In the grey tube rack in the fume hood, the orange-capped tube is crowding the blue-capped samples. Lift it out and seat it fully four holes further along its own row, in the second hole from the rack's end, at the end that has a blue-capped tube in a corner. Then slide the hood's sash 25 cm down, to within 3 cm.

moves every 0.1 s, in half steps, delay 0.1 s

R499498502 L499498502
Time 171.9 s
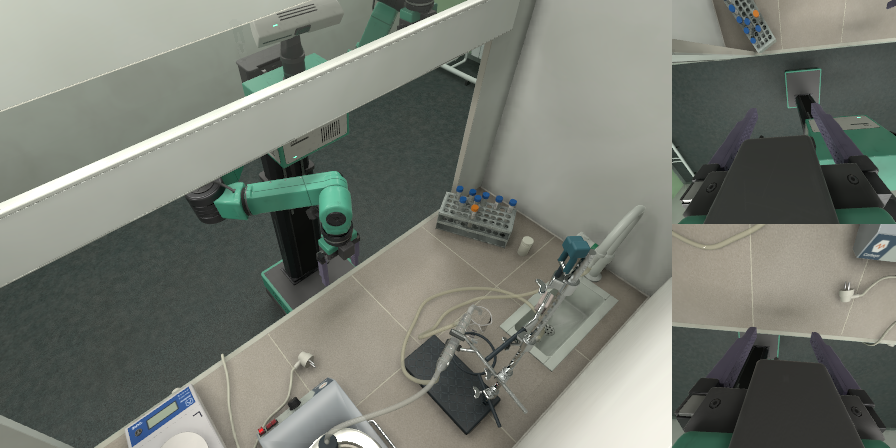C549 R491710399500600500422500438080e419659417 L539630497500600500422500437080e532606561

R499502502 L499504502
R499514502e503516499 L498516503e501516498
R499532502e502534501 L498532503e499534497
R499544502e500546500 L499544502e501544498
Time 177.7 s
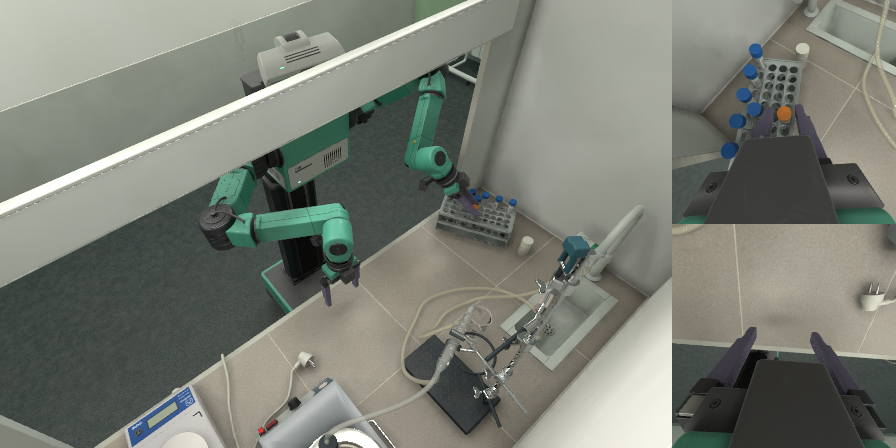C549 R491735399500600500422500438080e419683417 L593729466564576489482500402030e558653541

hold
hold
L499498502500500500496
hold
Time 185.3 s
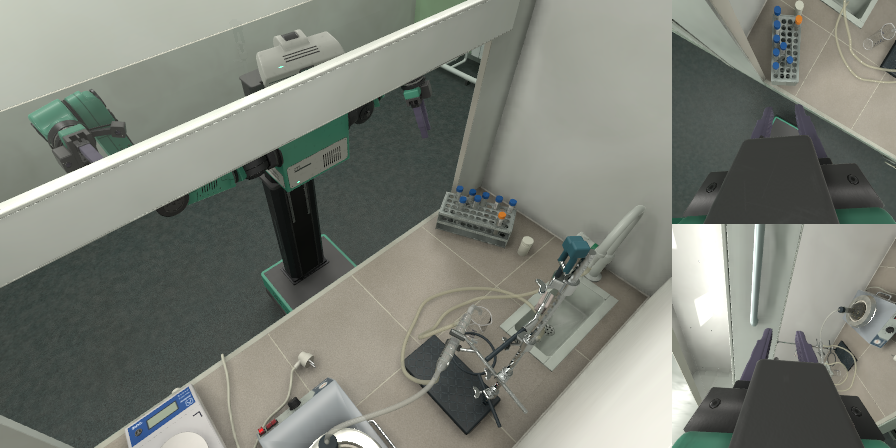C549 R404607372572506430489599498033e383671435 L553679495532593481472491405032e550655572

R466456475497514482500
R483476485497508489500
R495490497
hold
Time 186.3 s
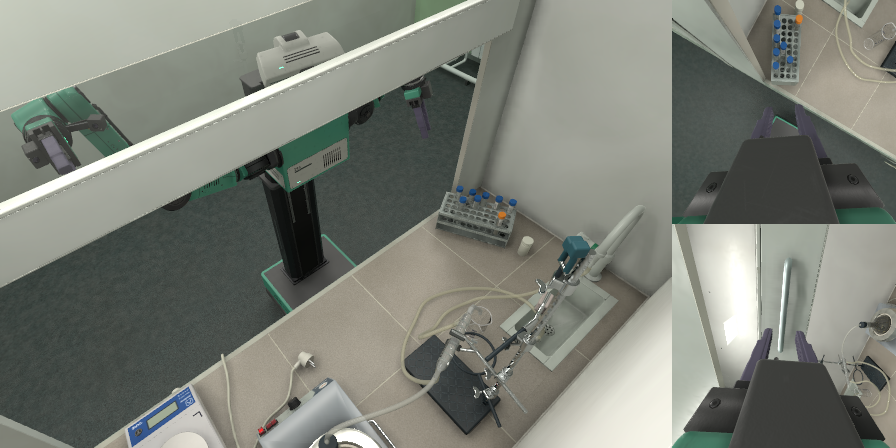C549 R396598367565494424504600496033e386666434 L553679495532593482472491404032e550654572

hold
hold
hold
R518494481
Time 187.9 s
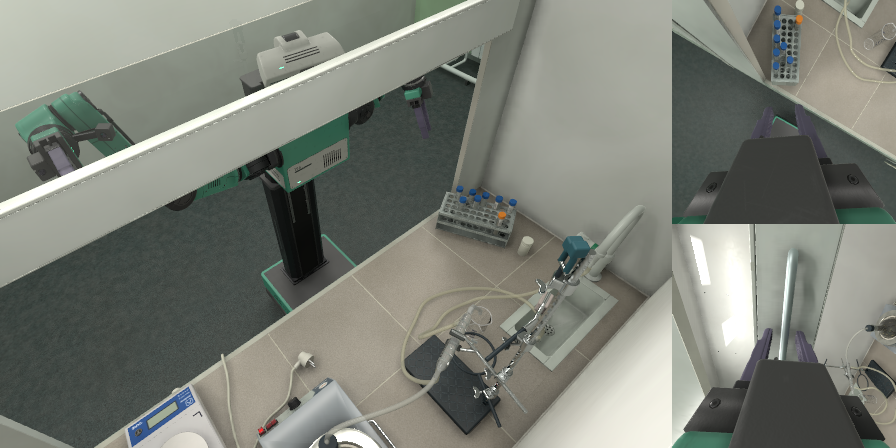C549 R405596357565494424504600496033e391663432 L553679495532593482472491404032e550655572

hold
hold
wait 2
R500498504
R500506504
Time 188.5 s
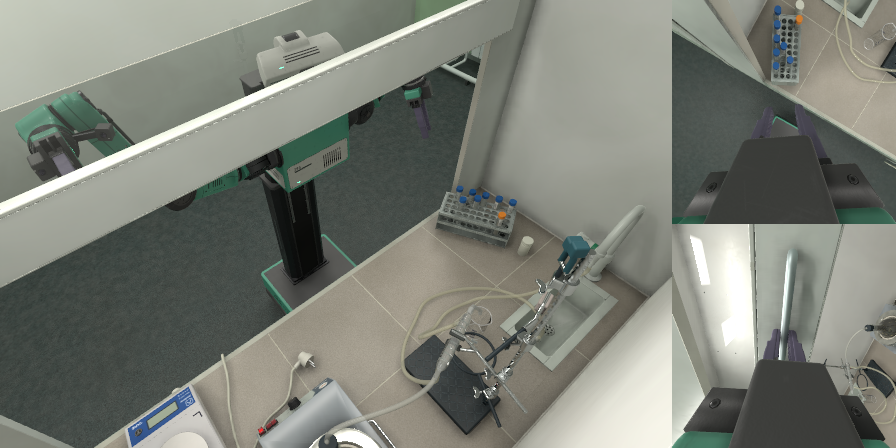C549 R404596357565494424504600496011e391663432 L553679495532593482472491404032e550655572

R500520504
R498546503
R498572503
R498594503
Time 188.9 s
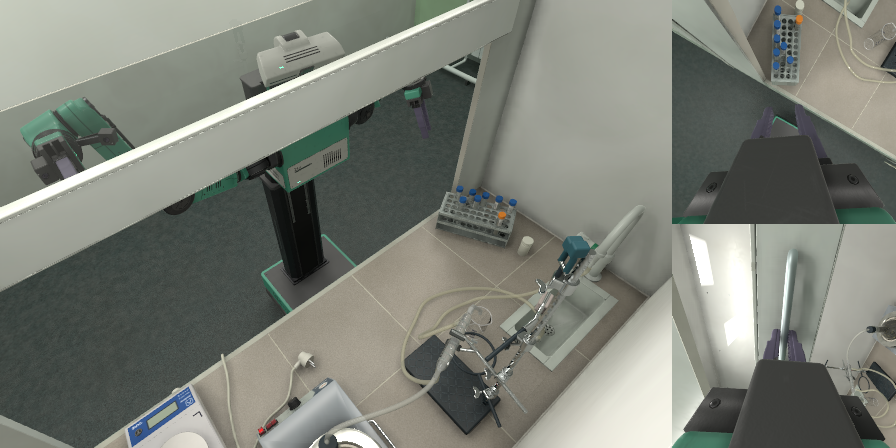C549 R404599357564492424505600493011e387669432 L553679496532593482472491404032e550655572

R500608504
R500622504e427556596
R500632504e448550592 Le501500498
R500636504e464548581
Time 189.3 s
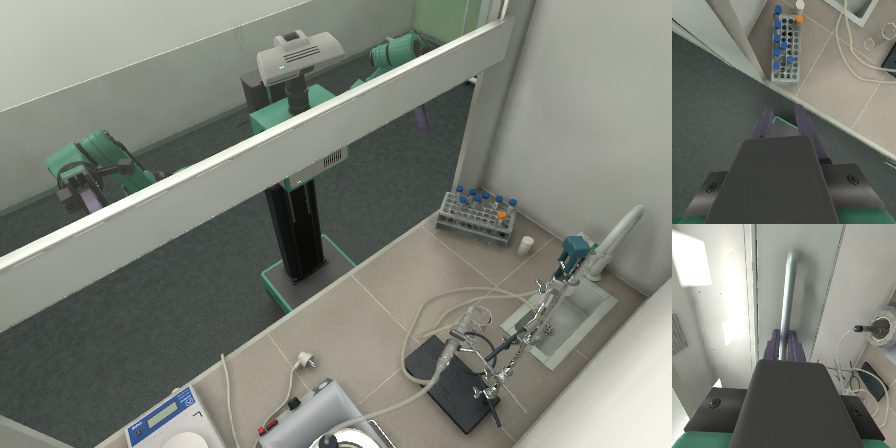C549 R405618357564490424506600493011e372682448 L553679496531593482472491404032e550655572

R500634504
R500624504
R500614504
R500596504
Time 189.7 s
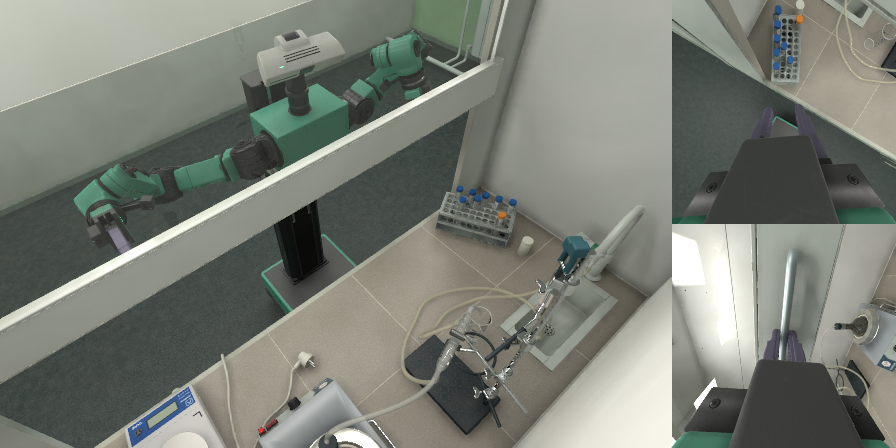C549 R405642357564491424505600493011e366692463 L553679496531593482472491404032e550655572

R500580504
R500558504
R500540504
R500526504
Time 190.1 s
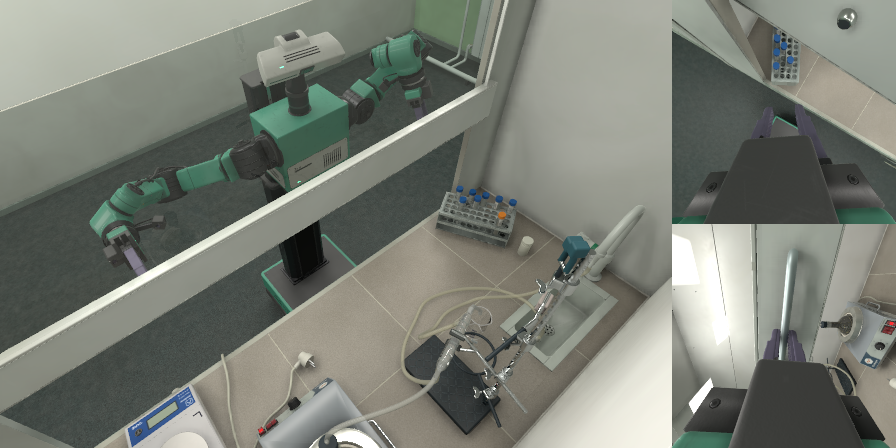C549 R405656357564492424505600494011e366697469 L553679496532593482472491404032e550655572

hold
hold
hold
R500512504503498502523
hold
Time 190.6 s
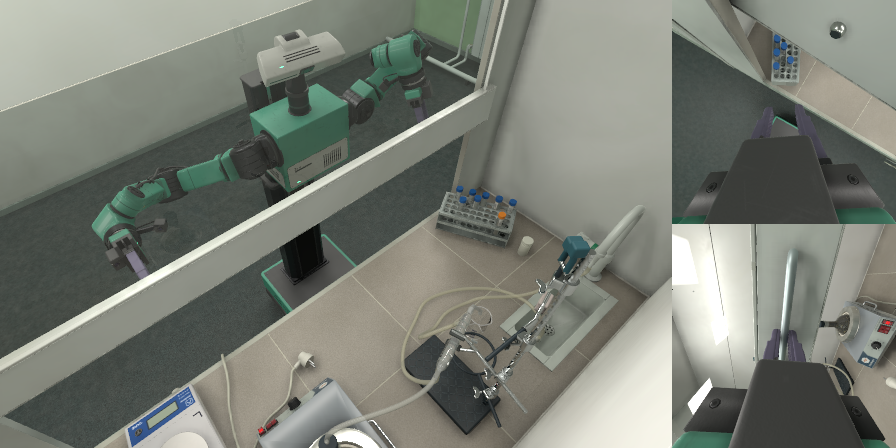C549 R405658357564492424505600494011e366697469 L553679496532593482472491404032e550655572

hold
hold
R493498512
R478500529
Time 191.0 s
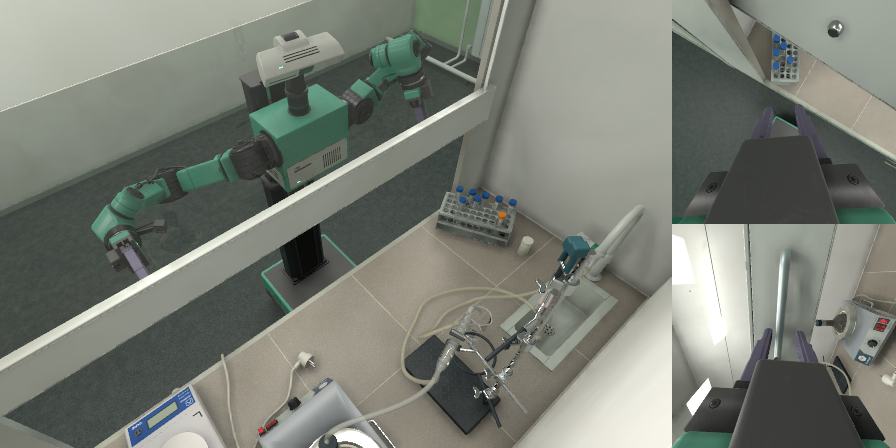C549 R404660358565494424504600495034e366697470 L553679495532593482472491404032e550655572

R467502544
R463502548
R470502538
hold
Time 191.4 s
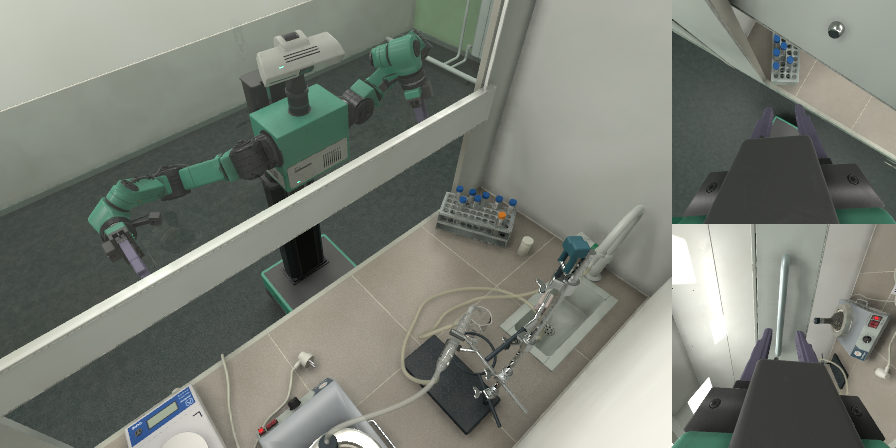C549 R398660365564494424504600495034e366700475 L553679496532593482472491404032e550655572

R500500504
hold
hold
hold
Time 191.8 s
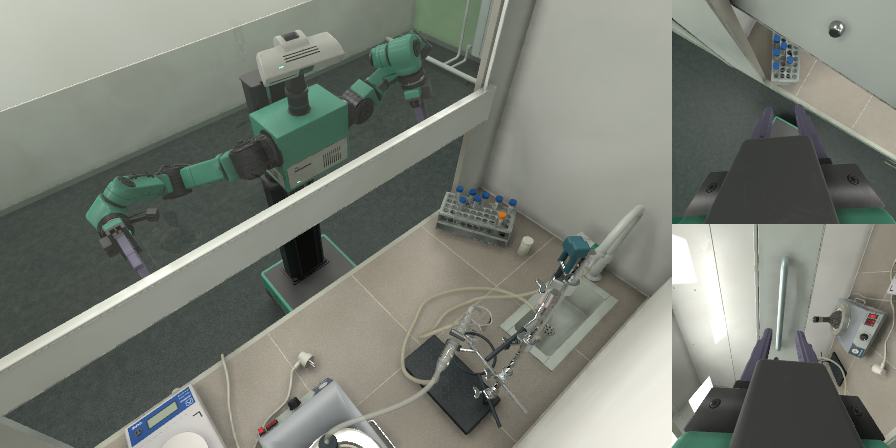C549 R396661367565494424504600495034e366701477 L553679496532593482472491404032e550655572

hold
R499498502
hold
hold
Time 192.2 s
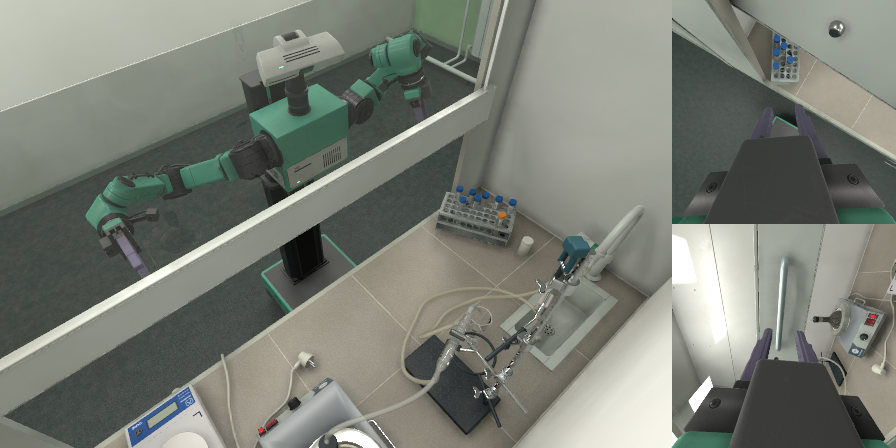C549 R396661367565494424504600495034e366701477 L553679496532593482472491404032e550655572

hold
hold
hold
hold
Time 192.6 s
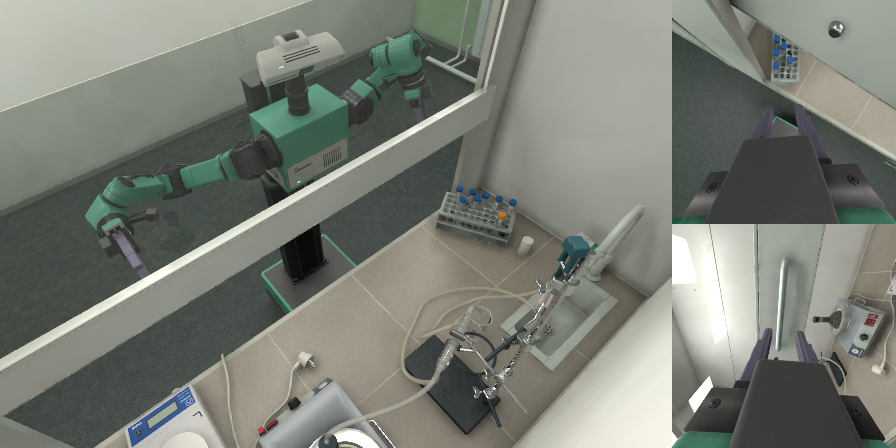C549 R396661367565494424504600495034e366701476 L553679496532593482472491404032e550655572

hold
hold
hold
hold
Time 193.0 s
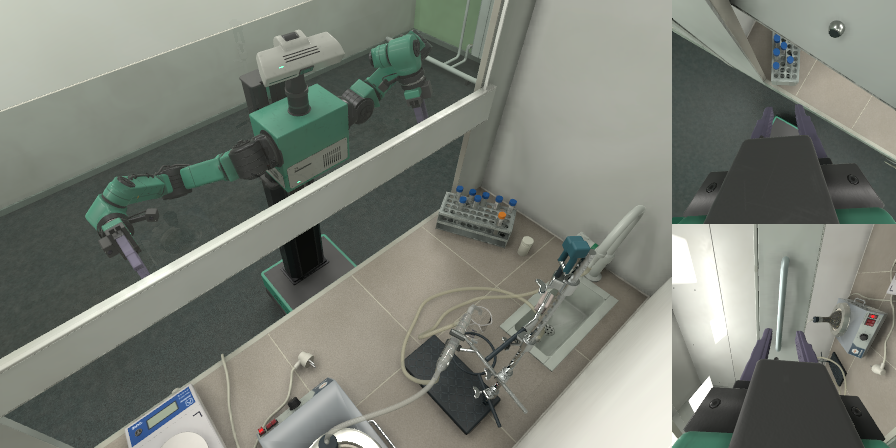C549 R396661367565494424504600495034e366701476 L553679496532593482472491404032e550655572

done
